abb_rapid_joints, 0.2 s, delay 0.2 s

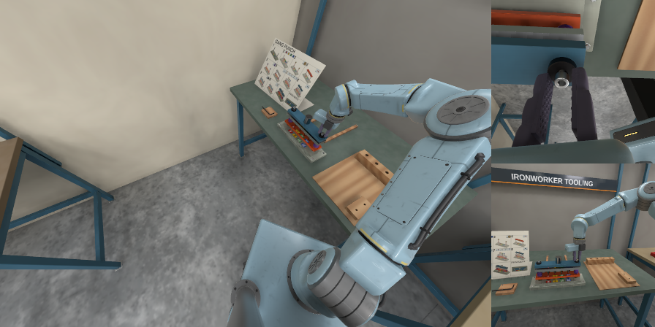R joints 22 50 48 90 -61 71 -137, 620 59 150, 0 -1 -100, -42 -91 1, 20. Torso joints 581. Camera 5 209 700, 51 20 -84, 36 -93 0
MoveAbsJ [22.5,49.6,48.3,89.8,-60.9,70.7,-137.0], vmax, fine, tool0;
g_MoveTo 20.1;
Set_torso [581.5];

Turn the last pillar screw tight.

MoveAbsJ [22.2,49.7,48.2,89.6,-60.5,70.6,-136.4], vmax, fine, tool0;
g_MoveTo 0.1;
